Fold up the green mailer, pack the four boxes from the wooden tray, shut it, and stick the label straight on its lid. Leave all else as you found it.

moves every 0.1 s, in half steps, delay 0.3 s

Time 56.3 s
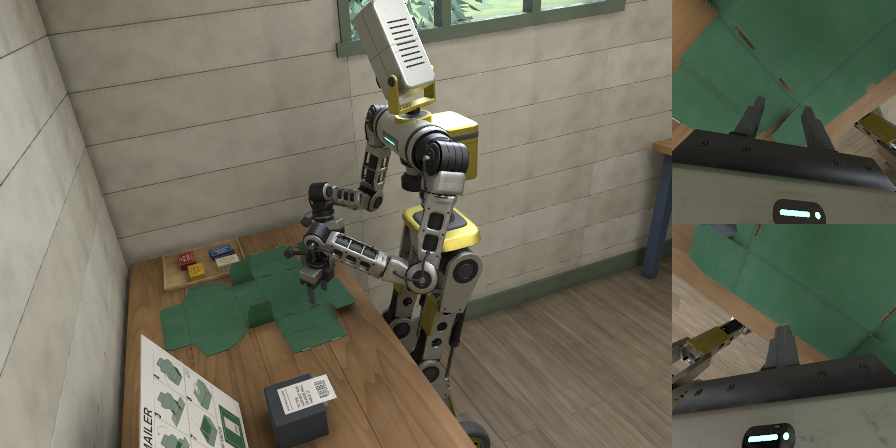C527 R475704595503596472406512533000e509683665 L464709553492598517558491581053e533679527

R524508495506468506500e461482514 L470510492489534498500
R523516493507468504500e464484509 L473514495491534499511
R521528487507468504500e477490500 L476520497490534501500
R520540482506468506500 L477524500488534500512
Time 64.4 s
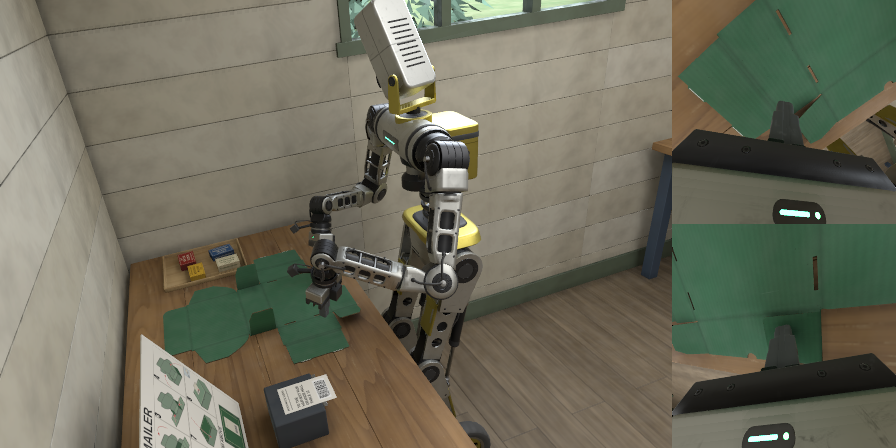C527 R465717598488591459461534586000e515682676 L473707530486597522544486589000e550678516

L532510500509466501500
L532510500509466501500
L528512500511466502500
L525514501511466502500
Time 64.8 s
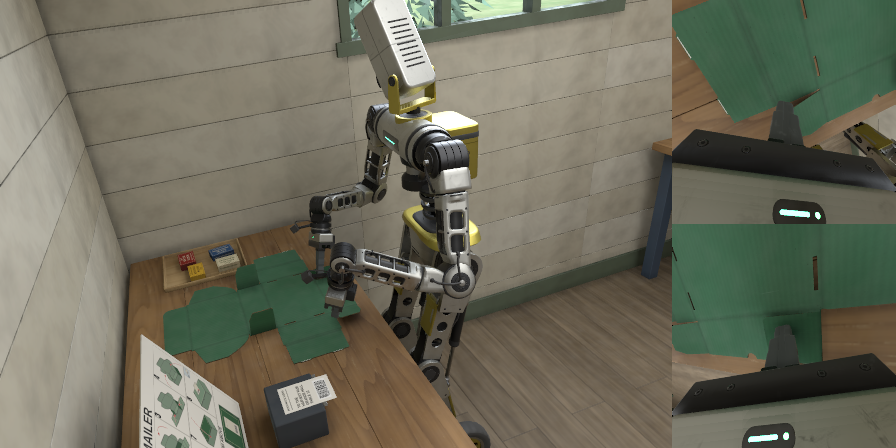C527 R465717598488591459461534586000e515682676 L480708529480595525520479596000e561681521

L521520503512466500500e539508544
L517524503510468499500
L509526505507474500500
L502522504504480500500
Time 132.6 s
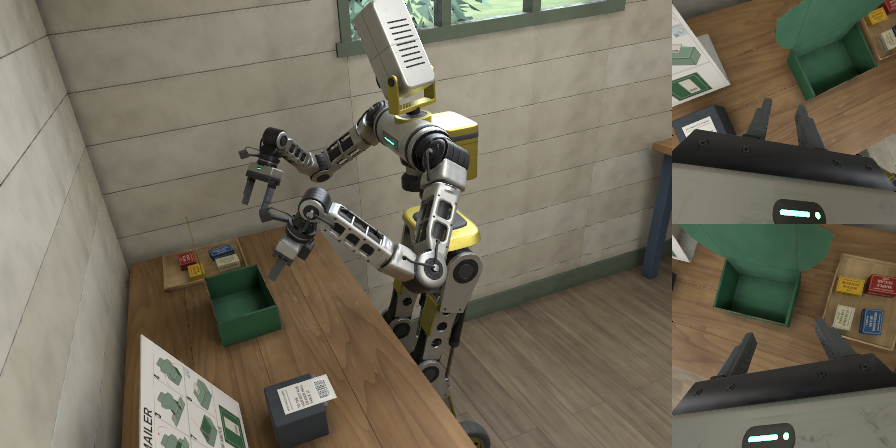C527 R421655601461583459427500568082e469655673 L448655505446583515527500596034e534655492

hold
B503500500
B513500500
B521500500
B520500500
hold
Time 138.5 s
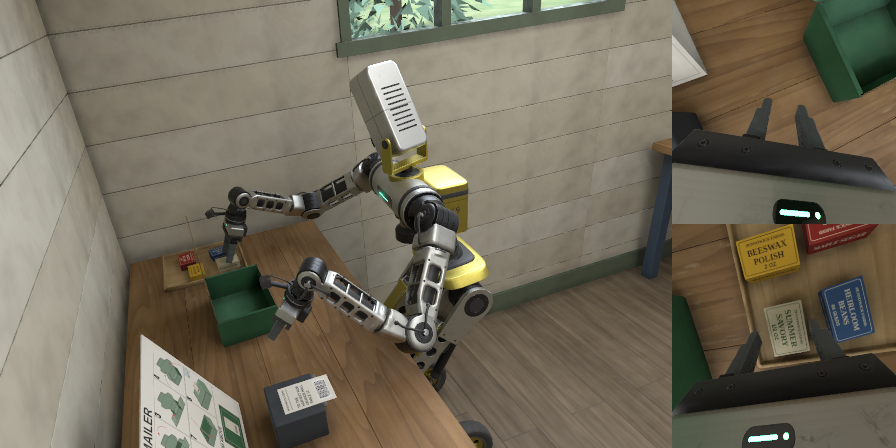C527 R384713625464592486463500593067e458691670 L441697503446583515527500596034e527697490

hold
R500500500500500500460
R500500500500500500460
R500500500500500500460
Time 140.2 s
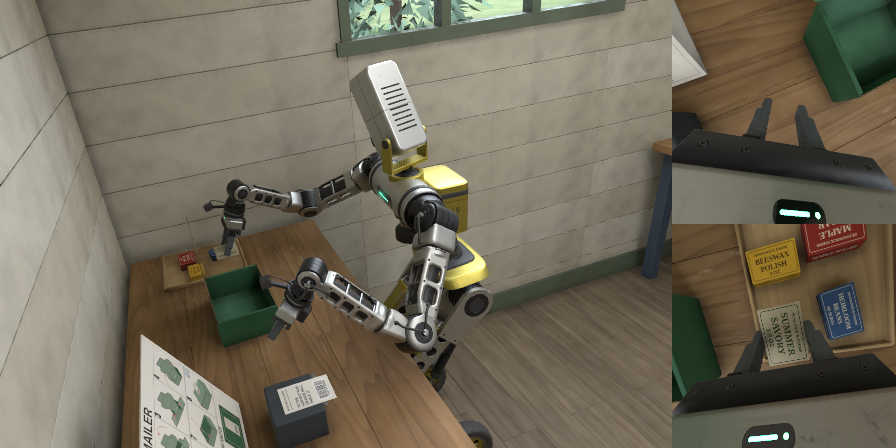C527 R385703625464592486463500593053e456687669 L441697503446583515527500596034e527697490

R522466459498500503500
R532454438498500503500
R537452422498500503500
R538460408500500504500
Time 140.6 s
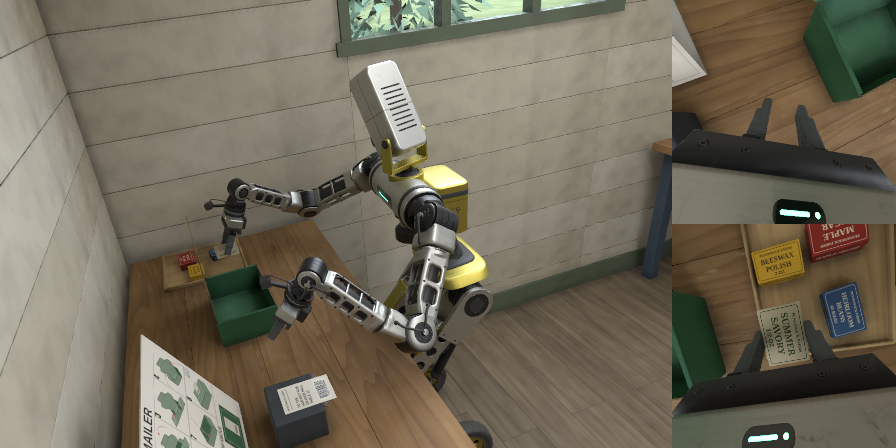C527 R387699620463592485463500593054e455686668 L441697503446583515527500596034e527697490

R534470402499500506500
R532484398497500505500
R530492397497500505500
R528498396
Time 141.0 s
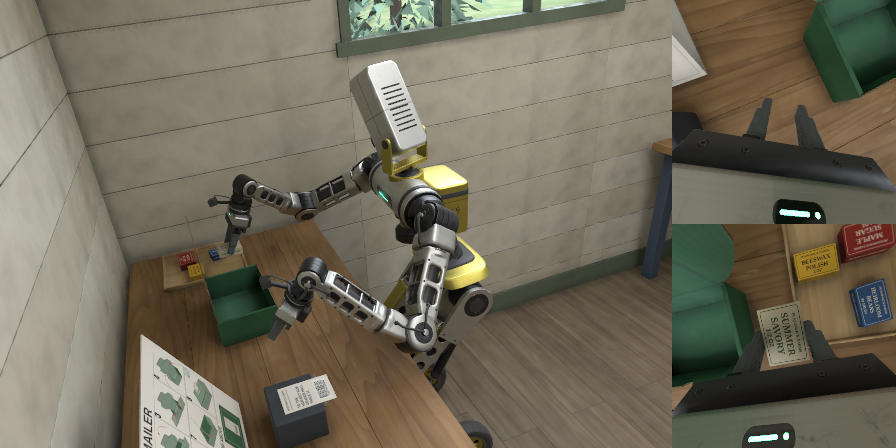C527 R395691601460590484463500593054e453684656 L441697503446583515527500596034e527697490

R527500395497498505500
R527500395497498505500
R528500396497500505500
R528500396497500505500
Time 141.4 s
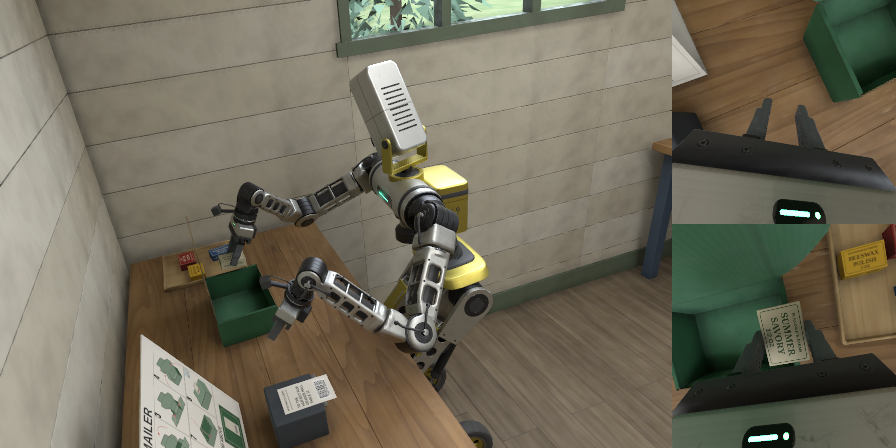C527 R401690579457588483463500593054e453683640 L441697503446583515527500596034e527697490

R527504398
R524524403500500500500
R520548414503500495500
R511576442505500487500
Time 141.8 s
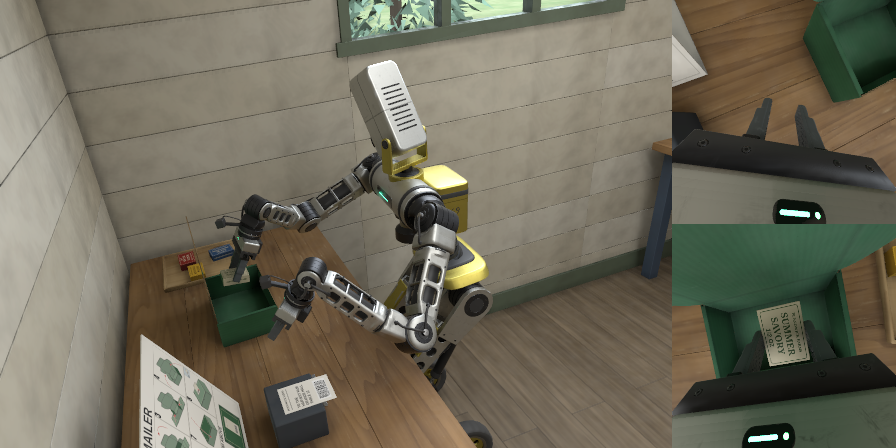C527 R408690556454587482463500593054e456679624 L441697503446583515527500596034e527697490

R502594469506500482500
R497590489506498482500
R497572498505498484500
R499546502
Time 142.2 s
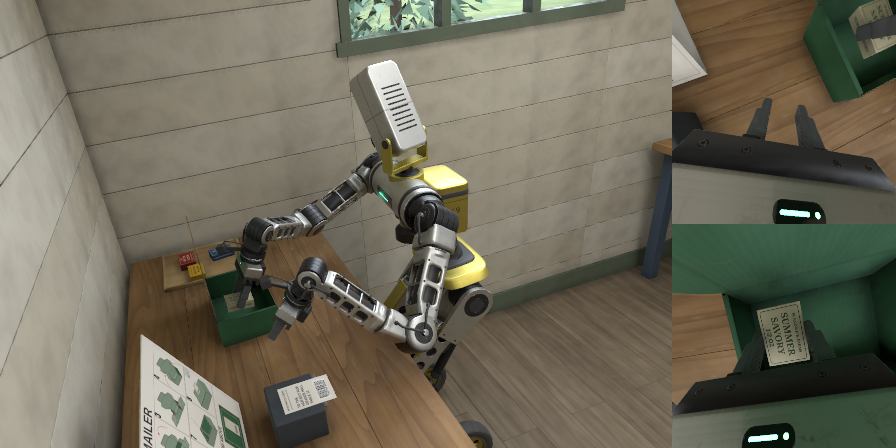C527 R410705542461591485464500593054e462677612 L441697503446583515527500596034e527697490

R499522502500500496512
R499508502
R500502500500500500500
hold
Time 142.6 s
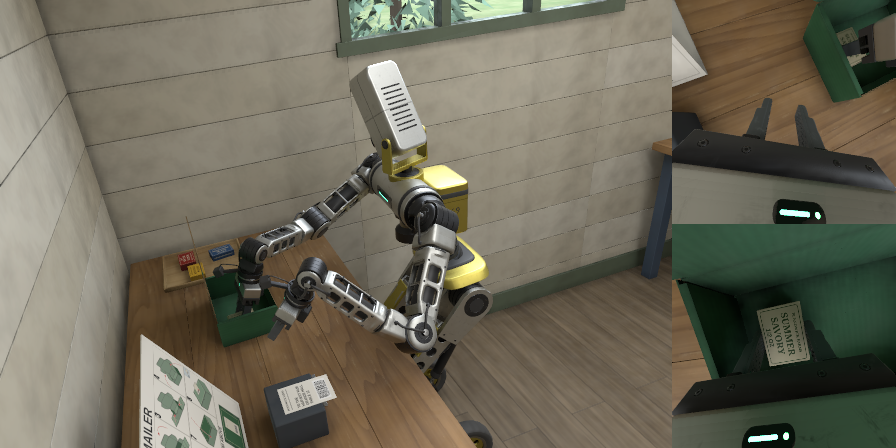C527 R410716542468594487463500593064e464678610 L441697503446583515527500596034e527697490

R500496500499500502500
R500472500497500510500e491504516
R496446502494500518500e486506524
R493418508490500524500e482506531
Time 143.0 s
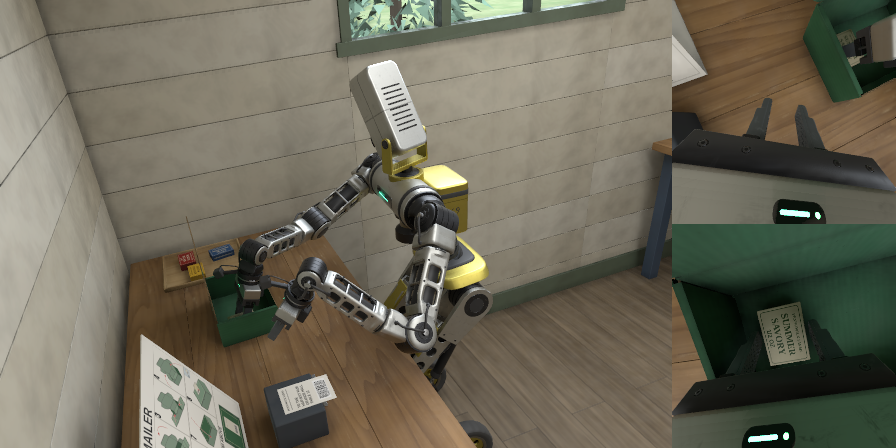C527 R410716542468594487463500593066e464678610 L441697503446583515527500596034e527697490

R491406520488500528503
R485420549492500521500
R480446578496500511500
R475472594499498502500
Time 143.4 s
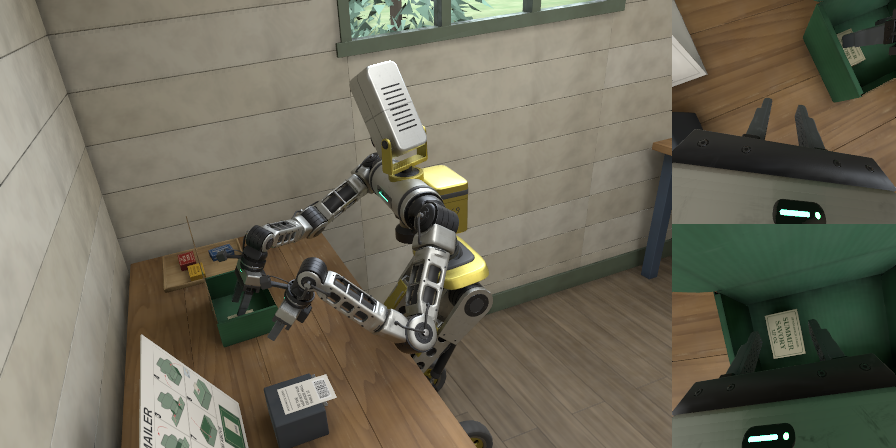C527 R409700544453586481463500593069e460679617 L441697503446583515527500596034e527697490

R475490601502496497504
R473496605503496495500
R475496606504498493503
R475496606504498493500e489504575
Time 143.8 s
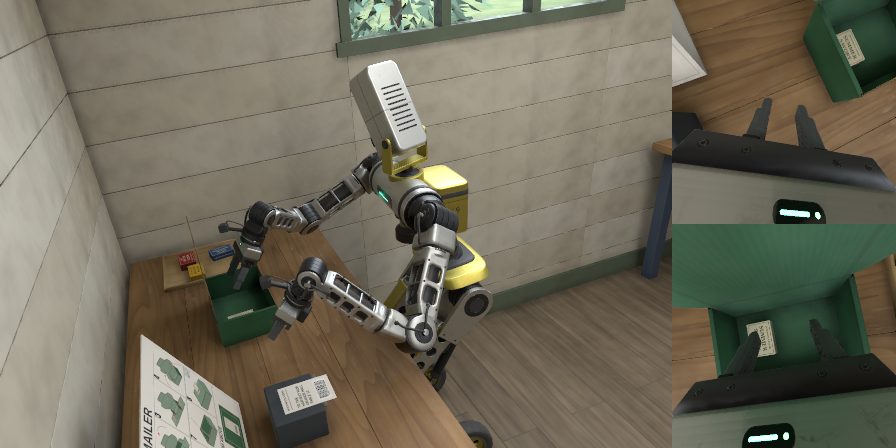C527 R404692563449584478461500592073e455683632 L441697503446583516527500596034e527697490

R474496603503498495500e492502577
R474496603503498495500
R474496603504498493504
R473500602502496492500
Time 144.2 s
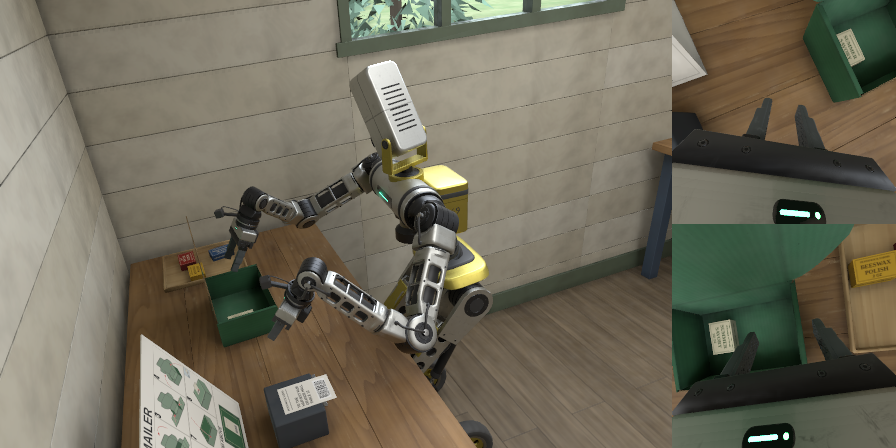C527 R398691586453586479459500591076e453685649 L441697503446583515527500596034e527697490

R471506601501496494503
R466514601503498495500
R463520599503498495500
R460524595503498495500
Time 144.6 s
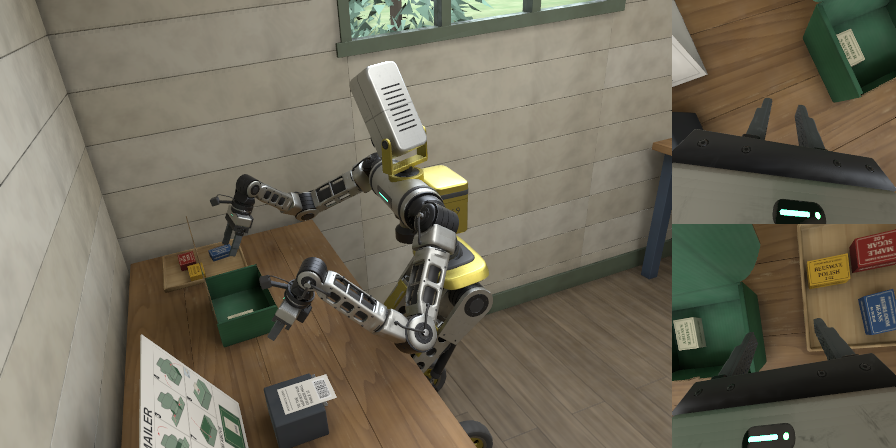C527 R392691608458588479457500590083e454685663 L441697503446583515527500596034e527697490

R459528594503498495504
R457528593503498495500
R459526590503498495500
R468520574502498497500
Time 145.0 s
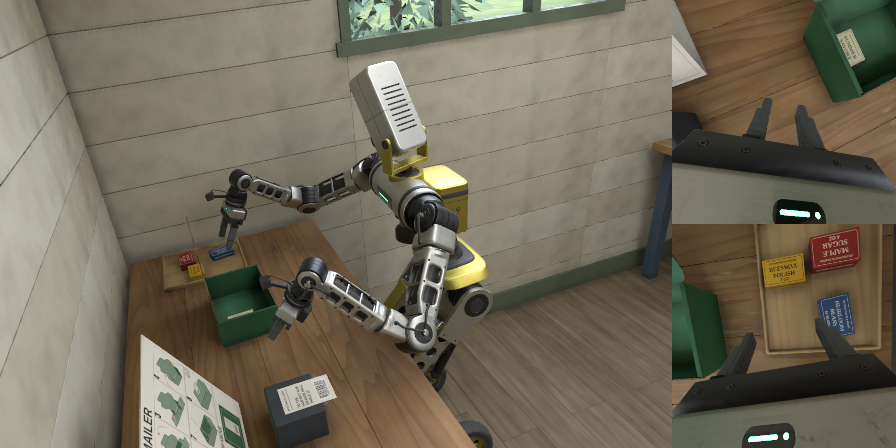C527 R384696629462591481455500589087e456684674 L441697503446583515527500596034e527697490

R479516552502498497500
R488508528
R495502509
hold
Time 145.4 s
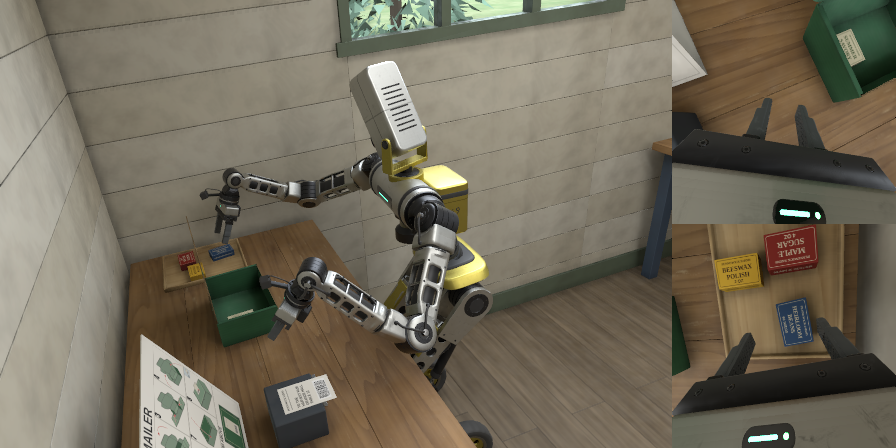C527 R377701645466592481453501588087e456681679 L441697503446583515527500596034e527697490

hold
R497520498500500500497
R493542496500500500493
R490558497
R489560496
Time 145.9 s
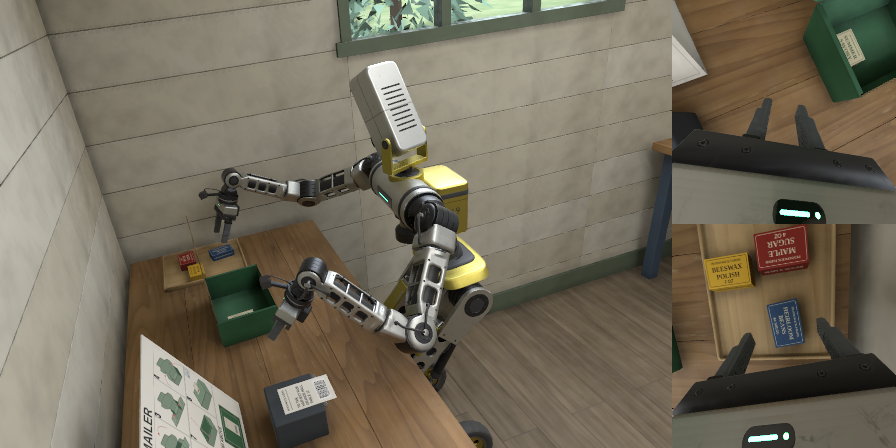C527 R376701647466592482453500588086e456681679 L441697503446583515527500596034e527697490

R491550495
R495536497
R498516499
hold
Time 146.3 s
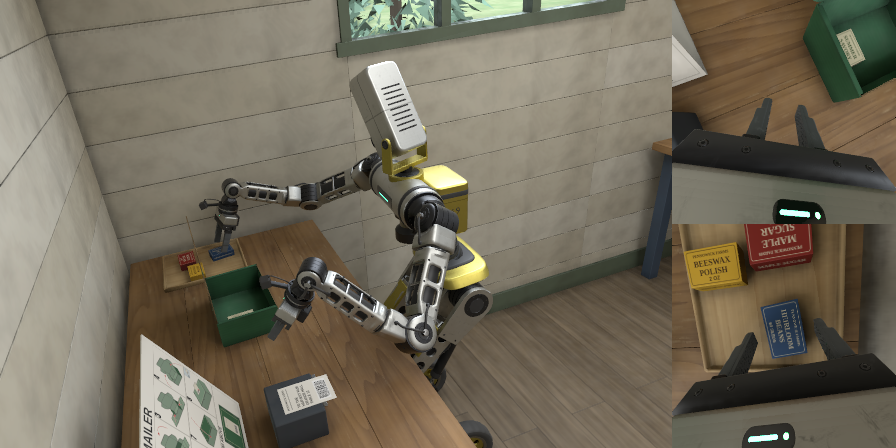C527 R374713646466592482453500588080e458685677 L441697503446583515527500596034e527697490

R500500500
R500500500500500500460
R500500500500500500460
R500500500500500500460
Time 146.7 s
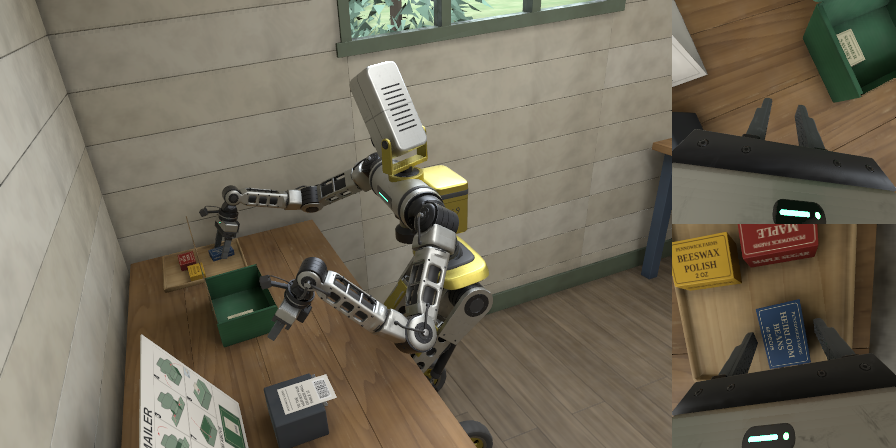C527 R373717645466592482453500588080e458686677 L441697503446583515527500596034e527697490

R500500500500500500490
R500498500500500500490
R500490500500500500490
R502478501
R503460502
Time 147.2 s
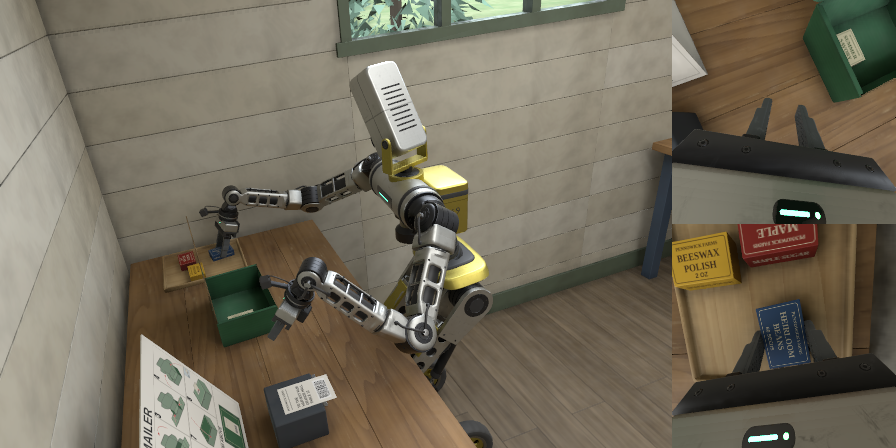C527 R373717645466592482453500588054e458686677 L441697503446583515527500596034e527697490

R503448502
R503450502
R503462502
R502480501
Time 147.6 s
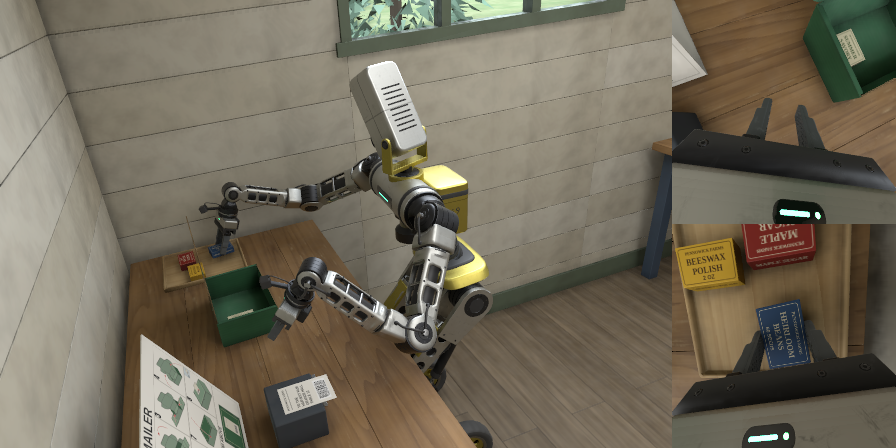C527 R374711646466592482453500588054e457683677 L441697503446583515527500596034e527697490

hold
R500500500
hold
R502498497500500500506
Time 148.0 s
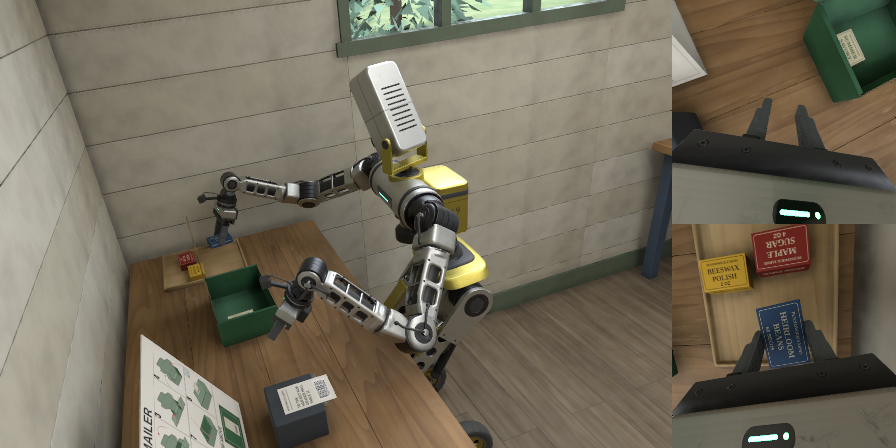C527 R374704646466592482453500588054e456681677 L441697503446583515527500596034e527697490

R507494476499502502500
R517492452
R525488426500502504500
R529484411499504506500
R532482405497504505500
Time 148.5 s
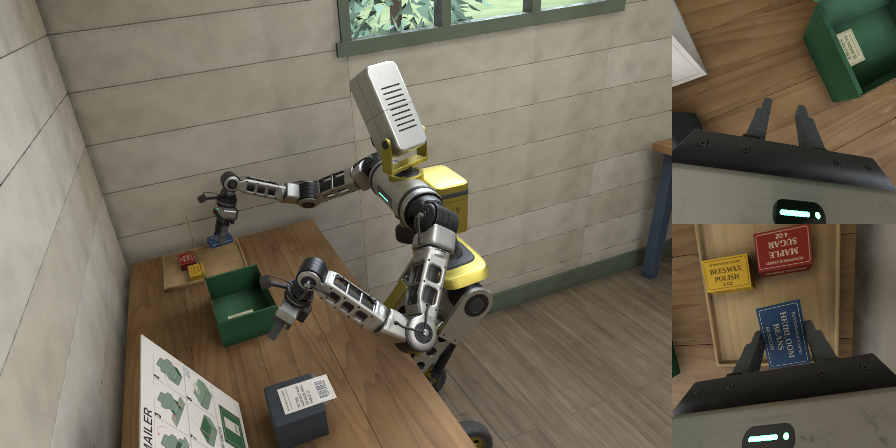C527 R375703642465592482454500589055e456683676 L441697503446583515527500596034e527697490

R532482405498504503500
R532482405498502503500e490502457
R532480405497502505500e491500455
R532482405497504505500e493500449
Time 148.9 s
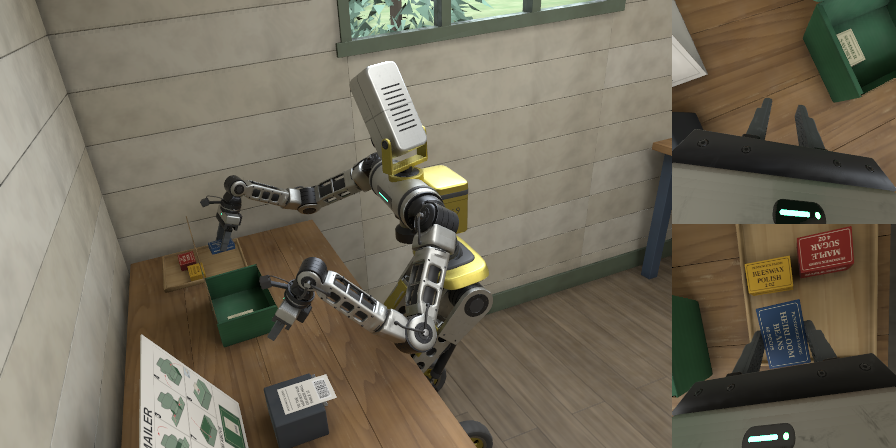C527 R382700623461590481456500590055e455686668 L441697503446583515527500596034e527697490

R533482404497504505500
R532482405497504505500
R532482405
R531484404498502503500
